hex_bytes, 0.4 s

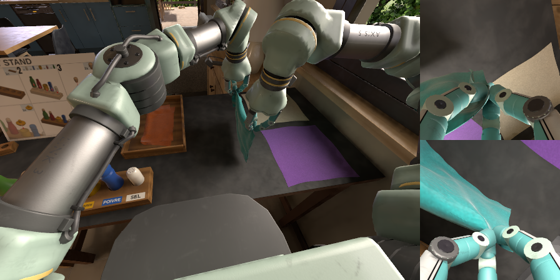R 130 309 333, -3 99 17, 16 17 -97, 0, tips 0 -1 145, 6 7 149, -9 1 150. L 97 309 532, 14 92 36, -22 -32 92, 0, tips 0 6 148, 9 -6 149, -7 -2 149. Base. Head -10 48. Camera 478, 0 75 66, 100 0 0

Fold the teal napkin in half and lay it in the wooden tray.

7AF85090D8297B980EEE280080080080080080080080080088F7898EE82283A809F1E800800800800800800800800800800800800800800
